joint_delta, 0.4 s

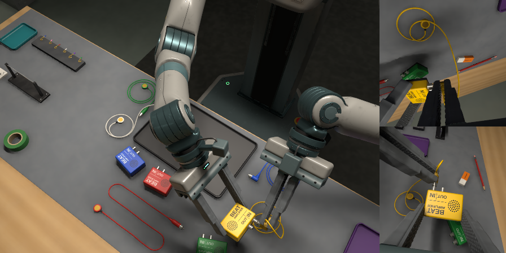R joints 56 -14 -31 64 47 -85 137, 709 237 111, 10 65 -75, 99 -7 7, 69. L joints 53 51 -52 123 -148 89 -132, 678 309 133, 70 9 -71, 6 98 19, 7. Torso joints 673. Camera 954 306 863, -43 -31 -85, -58 82 -1

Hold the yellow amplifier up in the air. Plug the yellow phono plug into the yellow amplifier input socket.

R498496501503497506507490 L493502508501517479505493
